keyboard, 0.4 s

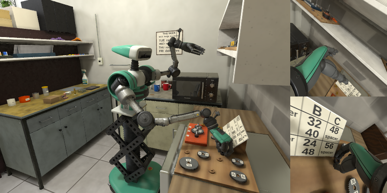R 398 531 722, 2 100 -3, 62 -4 -79, 21, tips 15 28 125, 24 63 126, 6 65 125, -10 40 66, -22 39 60. L 398 10 1233, 45 41 -79, -86 -4 -51, 96, tips 15 12 123, 21 -106 124, 4 -106 125, -13 -107 122, -28 -104 102. Base. Camera 1409, -1 28 96, 100 3 0

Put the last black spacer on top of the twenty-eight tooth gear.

R> x17 thumb 0 3 0 index -1 -4 -1 middle 0 -3 0
